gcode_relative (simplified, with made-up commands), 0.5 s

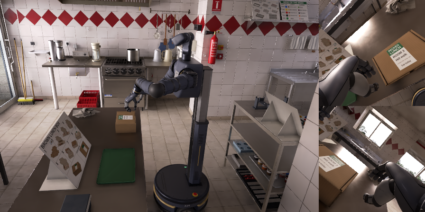R 451 -155 1027, 55 12 -83, 81 19 56, 47, tips 15 16 124, 21 78 125, 4 78 125, -12 78 121, -27 80 109. L 464 132 1076, -20 0 -98, -98 -2 20, 22, tips 15 -28 124, 21 -65 125, 4 -65 126, -13 -66 121, -28 -68 110. Base. Camera 461 1686 1740, -12 -92 -38, -99 11 3

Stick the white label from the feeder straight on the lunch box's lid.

T1 G91 G1 X0.0 Y-0.5 Z0.5 A0.1 B0.0 C0.1 S47.3
T2 G91 G1 X-0.4 Y4.8 Z3.4 A0.0 B0.0 C0.0 S25.4
